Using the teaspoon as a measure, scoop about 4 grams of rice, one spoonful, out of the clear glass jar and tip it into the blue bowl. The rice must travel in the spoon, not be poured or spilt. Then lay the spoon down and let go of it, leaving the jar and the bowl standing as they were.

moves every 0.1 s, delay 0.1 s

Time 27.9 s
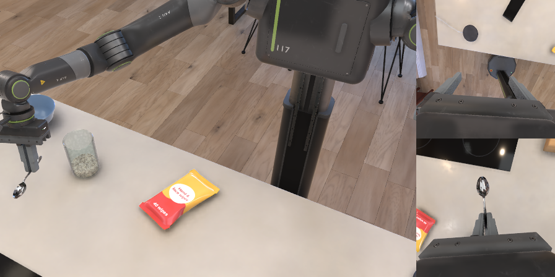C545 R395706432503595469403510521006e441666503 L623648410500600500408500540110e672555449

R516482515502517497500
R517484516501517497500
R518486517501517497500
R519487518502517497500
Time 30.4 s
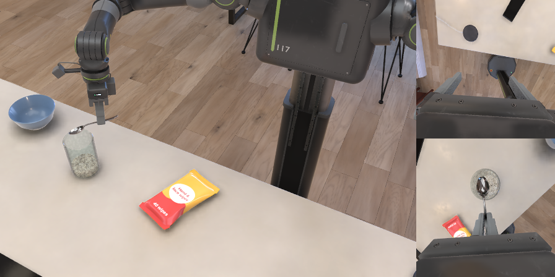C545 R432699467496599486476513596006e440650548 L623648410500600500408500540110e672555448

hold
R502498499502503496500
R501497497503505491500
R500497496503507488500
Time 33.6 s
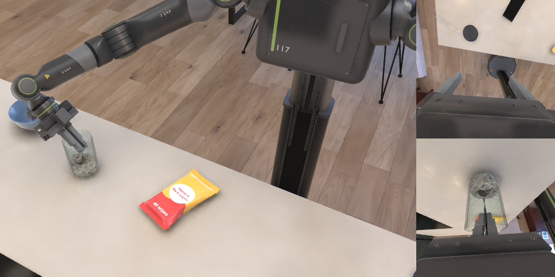C545 R419718461559576473542500591006e443670523 L623648410500600500408500540110e672555448

R503491501503498505500
R503490500503498506500
R503490500503498506500
R503489500502498506500
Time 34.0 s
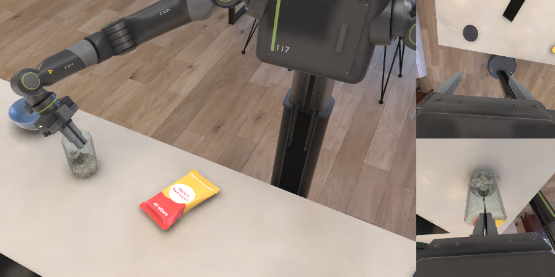C545 R419715461554581478540499592006e442669524 L623648410500600500408500540110e672555448

R504489500502498506500
R505491500503497509500
R507494500504495513500
R509495500504493514500
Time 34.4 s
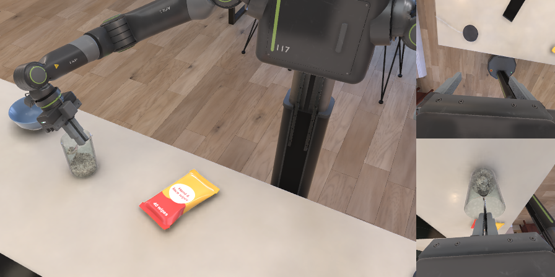C545 R421711460542590485535499594006e442667528 L623648410500600500408500540110e672555448

R509496501504491514500
R508497502504490513500
R507497502503489513500
R507498503502488512500
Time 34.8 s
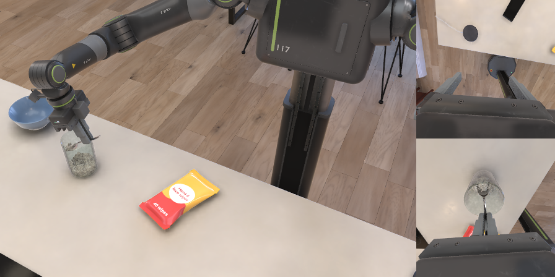C545 R424710461526596495523499597006e442668528 L623648410500600500408500540110e672555448

R506498504501487512500
R506498505501488512500
R506499506500488512500
R506500506499488512500
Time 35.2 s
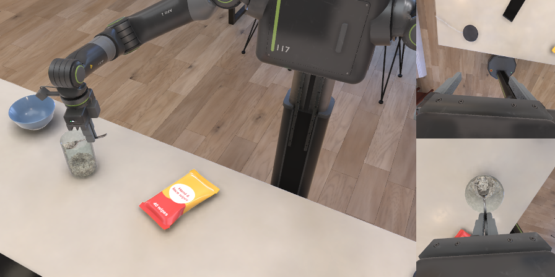C545 R426710462508600501504499600006e444671529 L623648410500600500408500540110e672555448

R505499506499488513500
R505498506499489513500
R506498506498490514500
R506498506497490514500
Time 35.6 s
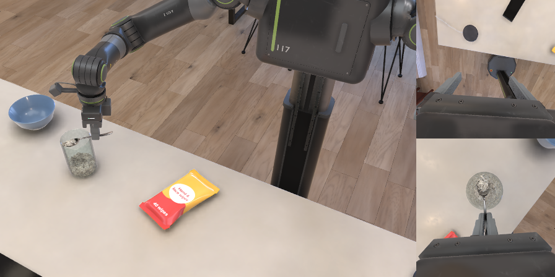C545 R428710464487599499487499599006e446673534 L623648410500600500408500540110e672555448

R506498506497491514500
R506498506497493513500
R506498505497494510500
R504499503498496505500
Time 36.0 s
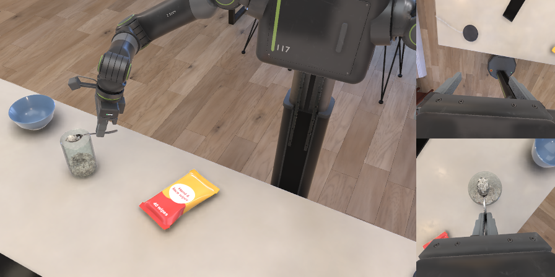C545 R430709466468594492474499597006e450675541 L623648410500600500408500540110e672555448

hold
R500499501
hold
R501499501
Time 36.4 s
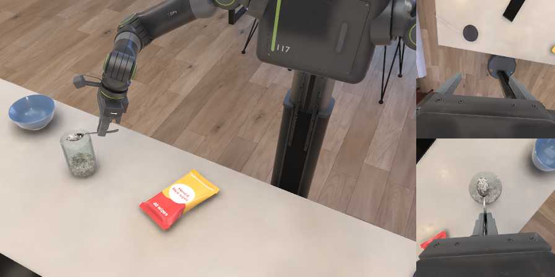C545 R431709467466593491472499596006e451675543 L623648410500600500408500540110e672555448

R501499502500501501500
R497496504499503504500
R493493508498507506500
R486491513498511507500
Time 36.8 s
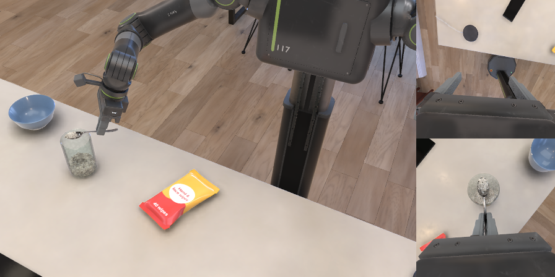C545 R430708468462592491476499597006e451676543 L623648410500600500408500540110e672555448

R480490516498514507500
R477493516499517505500
R476497516500518502500
R474500517500518500500
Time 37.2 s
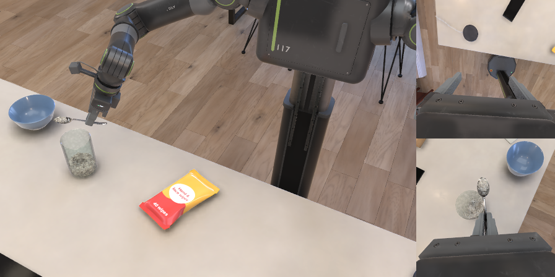C545 R421706475453588500498500600006e448670547 L623648410500600500408500540110e672555448

R472502518500517500500
R472503518500517500500
R472503517500518501500
R473504515500518501500
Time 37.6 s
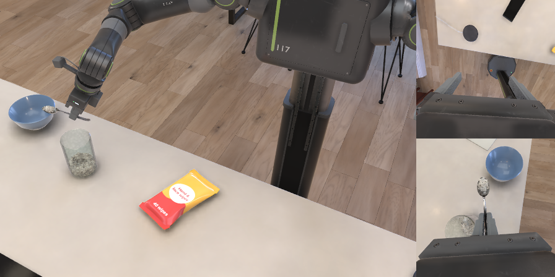C545 R407707483455588514529500596006e445663548 L623648410500600500408500540110e672555448

R474505514500517500500
R475507513500517500500
R475508512500518501500
R476509510500518501500
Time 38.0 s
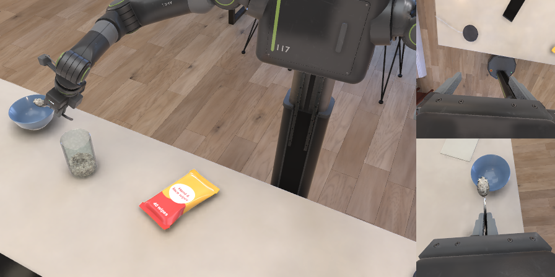C545 R395711489461589525554500584006e444664543 L623648410500600500408500540110e672555448

R477508510500518501500
R477508510500517500500
R477508511499517500500
R477507511497516500500
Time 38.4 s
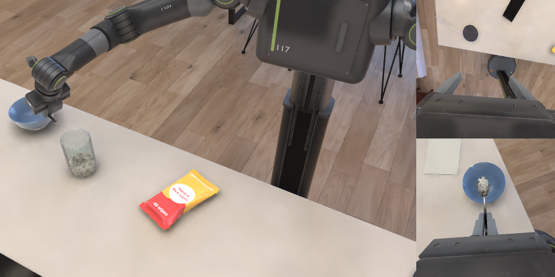C545 R384715494470589534575500567006e443667535 L623648410500600500408500540110e672555448

R480505509494514499500
R487502506490510498500
R492499504485506498500
R497497503483503498500
